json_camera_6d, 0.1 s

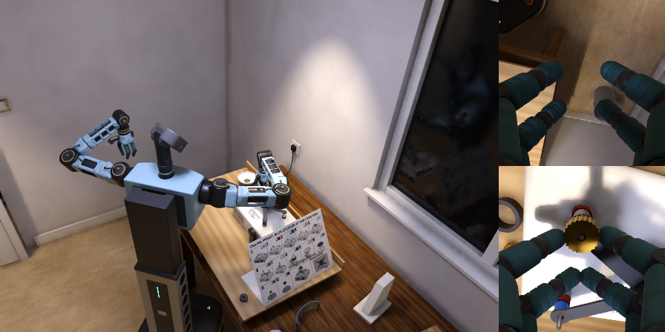R 74 131 2118, -2 80 60, 69 45 -57, 25, tips 17 -20 131, 19 21 132, -19 6 126, -19 -8 127. L -646 -65 2068, -3 80 60, -70 -44 56, 28, tips 19 22 131, 19 -22 131, -19 -21 131, -19 21 131. Base. Camera 1607, 3 -80 -60
{"right": {"position": [0.074, 0.131, 2.118], "rotation": [0.726, -0.401, 0.559, 0.687, 0.450, -0.571], "gripper": 0.025, "thumb": [0.017, -0.020, 0.131], "index": [0.019, 0.021, 0.132], "middle": [-0.019, 0.006, 0.126], "ring": [-0.019, -0.008, 0.127]}, "left": {"position": [-0.646, -0.065, 2.068], "rotation": [-0.712, 0.407, -0.571, -0.701, -0.444, 0.558], "gripper": 0.028, "thumb": [0.019, 0.022, 0.131], "index": [0.019, -0.022, 0.131], "middle": [-0.019, -0.021, 0.131], "ring": [-0.019, 0.021, 0.131]}, "base": [0.000, 0.000, 0.000]}

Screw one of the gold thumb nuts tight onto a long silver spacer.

{"right": {"position": [0.073, 0.125, 2.113], "rotation": [0.730, -0.400, 0.554, 0.683, 0.454, -0.572], "gripper": 0.037, "thumb": [0.018, -0.029, 0.131], "index": [0.019, 0.028, 0.131], "middle": [-0.019, 0.020, 0.128], "ring": [-0.019, -0.019, 0.128]}, "left": {"position": [-0.646, -0.065, 2.068], "rotation": [-0.713, 0.407, -0.571, -0.701, -0.444, 0.558], "gripper": 0.028, "thumb": [0.019, 0.022, 0.131], "index": [0.019, -0.022, 0.131], "middle": [-0.019, -0.022, 0.131], "ring": [-0.019, 0.021, 0.130]}, "base": [0.000, 0.000, 0.001]}
